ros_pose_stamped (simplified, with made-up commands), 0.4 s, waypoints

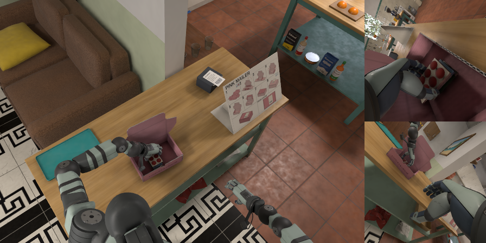R 454 -176 981, 20 28 -94, 53 77 35, 61, tips 12 2 104, 18 76 105, 3 76 105, -10 76 102. L 531 238 866, 4 9 -99, -81 59 2, 57, tips 12 -7 105, 17 -77 105, 4 -76 105, -10 -75 102. Base. Camera -6 -75 2120, 53 17 -83, 37 -93 5
right_pose: {position: {x: 0.4537, y: -0.1761, z: 0.9814}, orientation: {x: 0.295, y: 0.939, z: 0.168, w: 0.056}}
right_gripper: {position: 0.0612}
right_thumb: {thumb_x: 0.0124, thumb_y: 0.0024, thumb_z: 0.1041}
right_index: {index_x: 0.0178, index_y: 0.0763, index_z: 0.1053}
right_middle: {middle_x: 0.0034, middle_y: 0.0761, middle_z: 0.1050}
right_ring: {ring_x: -0.0105, ring_y: 0.0764, ring_z: 0.1020}
left_pose: {position: {x: 0.5314, y: 0.2378, z: 0.8655}, orientation: {x: -0.451, y: 0.891, z: 0.032, w: 0.040}}
left_gripper: {position: 0.0572}
left_thumb: {thumb_x: 0.0124, thumb_y: -0.0070, thumb_z: 0.1045}
left_index: {index_x: 0.0173, index_y: -0.0771, index_z: 0.1055}
left_middle: {middle_x: 0.0035, middle_y: -0.0764, middle_z: 0.1051}
left_ring: {ring_x: -0.0104, ring_y: -0.0751, ring_z: 0.1022}
base: {forward: 0.0000, left: 0.0000, turn_left: 0.000}

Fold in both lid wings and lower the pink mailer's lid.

right_pose: {position: {x: 0.4537, y: -0.1762, z: 0.9814}, orientation: {x: 0.295, y: 0.939, z: 0.168, w: 0.057}}
right_gripper: {position: 0.0616}
right_thumb: {thumb_x: 0.0125, thumb_y: 0.0022, thumb_z: 0.1041}
right_index: {index_x: 0.0178, index_y: 0.0762, index_z: 0.1053}
right_middle: {middle_x: 0.0035, middle_y: 0.0763, middle_z: 0.1050}
right_ring: {ring_x: -0.0104, ring_y: 0.0766, ring_z: 0.1020}
left_pose: {position: {x: 0.5314, y: 0.2378, z: 0.8657}, orientation: {x: -0.451, y: 0.891, z: 0.032, w: 0.039}}
left_gripper: {position: 0.0772}
left_thumb: {thumb_x: 0.0124, thumb_y: 0.0049, thumb_z: 0.1045}
left_index: {index_x: 0.0173, index_y: -0.0852, index_z: 0.1055}
left_middle: {middle_x: 0.0035, middle_y: -0.0843, middle_z: 0.1051}
left_ring: {ring_x: -0.0104, ring_y: -0.0834, ring_z: 0.1022}
base: {forward: 0.0001, left: -0.0002, turn_left: 0.000}
